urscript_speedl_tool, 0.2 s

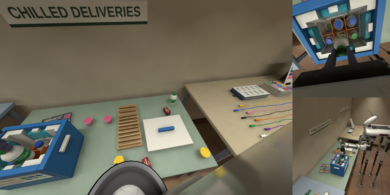R -542 391 128, -1 100 -1, 99 1 16, 31. Base. Camera 659, 0 70 72, 100 0 0

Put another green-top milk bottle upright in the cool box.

speedl(in_tool([0.002, -0.002, 0.081, 0.00, 0.00, 0.00]), a=5)
rq_move(205)
set_base([0.000, 0.000, 0.00])
